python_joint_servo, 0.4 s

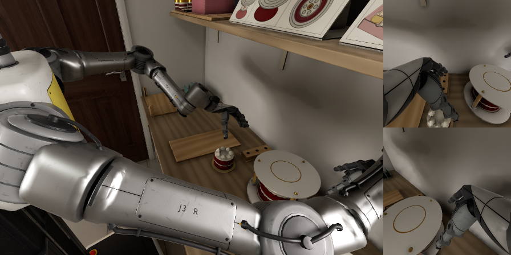R joints 51 51 -24 48 98 -68 -13, 767 -447 216, -11 54 -83, 98 22 1, 72, tips 9 -10 133, 16 108 135, 7 47 80, -11 44 72. L joints 77 35 -94 101 23 -49 132, 686 -88 230, 7 -55 -83, -99 -11 -1, 104, tips 9 10 133, 25 -112 135, 6 -113 135, -11 -114 131. Torso joints 806. Base. Camera 178 -530 709, 44 69 -58, 84 -55 -2
right.servo_j([0.882, 0.890, -0.410, 0.841, 1.706, -1.189, -0.233])
right.gripper.move(0.072)
right.move_thumb(0.009, -0.010, 0.133)
right.move_index(0.016, 0.108, 0.135)
right.move_middle(0.007, 0.047, 0.080)
right.move_ring(-0.011, 0.044, 0.072)
left.servo_j([1.344, 0.609, -1.636, 1.769, 0.410, -0.861, 2.312])
left.gripper.move(0.104)
left.move_thumb(0.009, 0.010, 0.133)
left.move_index(0.025, -0.112, 0.135)
left.move_middle(0.006, -0.113, 0.135)
left.move_ring(-0.011, -0.114, 0.131)
torso.move(0.806)
base.move(0.000, 0.000, 0.000)

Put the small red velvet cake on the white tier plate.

right.servo_j([0.884, 0.889, -0.409, 0.833, 1.707, -1.190, -0.238])
right.move_thumb(0.009, -0.011, 0.133)
right.move_index(0.016, 0.113, 0.134)
left.servo_j([1.201, 0.782, -1.653, 1.726, 0.325, -0.471, 2.140])
left.move_thumb(0.008, 0.010, 0.133)
